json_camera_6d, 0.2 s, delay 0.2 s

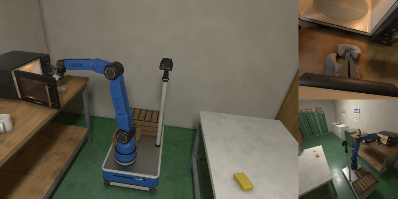R -875 -110 1745, -56 68 46, 7 -52 85, 3. Camera 1691, 7 -87 -48
{"arm": {"position": [-0.875, -0.110, 1.745], "rotation": [-0.824, -0.512, -0.243, 0.072, -0.519, 0.852], "gripper": 0.003}}

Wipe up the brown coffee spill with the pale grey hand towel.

{"arm": {"position": [-0.845, -0.174, 1.729], "rotation": [-0.822, -0.537, -0.188, 0.142, -0.513, 0.846], "gripper": 0.005}}
